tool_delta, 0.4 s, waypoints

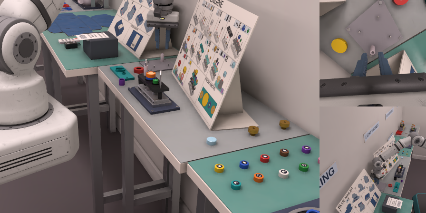R 20 411 1409, 1 100 7, -99 0 13, 24. Base. Camera 481, 1 42 91, 100 -2 0

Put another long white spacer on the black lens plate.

R500499536500499498500 B500500500
